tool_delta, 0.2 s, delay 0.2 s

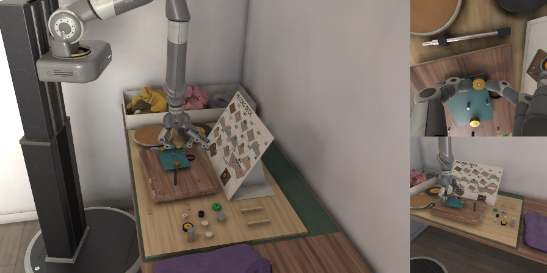R -85 881 1419, 5 100 0, 100 -5 4, 24, tips 0 -24 158, 30 124 157, 0 23 161, -30 125 157. Base. Camera 959, 2 50 87, 100 -3 0

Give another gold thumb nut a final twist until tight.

R500500500500500501481t500517490i500490508m500470481r500490508 B500500500
